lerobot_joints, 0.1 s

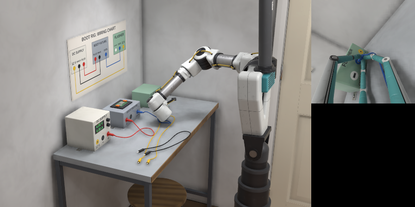R joints 92 30 -127 83 -156 104 131, 686 -439 35, 48 -87 -11, -7 9 -99, 2, tips 0 -14 198, 4 2 199, -3 2 199. Torso joints 302. Base. Camera -356 1669 914, 42 -83 -36, -89 -45 -1
{"j1.pos": 92.3, "j2.pos": 29.6, "j3.pos": -127.3, "j4.pos": 82.5, "j5.pos": -156.5, "j6.pos": 103.9, "j7.pos": 130.8, "grip.pos": 1, "thumb_x.pos": 0.0, "thumb_y.pos": -13.6, "thumb_z.pos": 197.7, "index_x.pos": 4.3, "index_y.pos": 2.0, "index_z.pos": 198.6, "middle_x.pos": -2.9, "middle_y.pos": 2.0, "middle_z.pos": 198.9, "t1.pos": 301.9, "forward.pos": 0.0, "left.pos": 0.0, "turn_left.pos": 0.0}

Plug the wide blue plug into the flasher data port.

{"j1.pos": 92.5, "j2.pos": 29.9, "j3.pos": -128.1, "j4.pos": 83.2, "j5.pos": -158.0, "j6.pos": 102.8, "j7.pos": 131.2, "grip.pos": 16, "thumb_x.pos": 0.0, "thumb_y.pos": 5.6, "thumb_z.pos": 190.9, "index_x.pos": -23.8, "index_y.pos": -13.9, "index_z.pos": 183.7, "middle_x.pos": 24.0, "middle_y.pos": -14.0, "middle_z.pos": 182.9, "t1.pos": 301.9, "forward.pos": 0.0, "left.pos": 0.1, "turn_left.pos": 0.0}
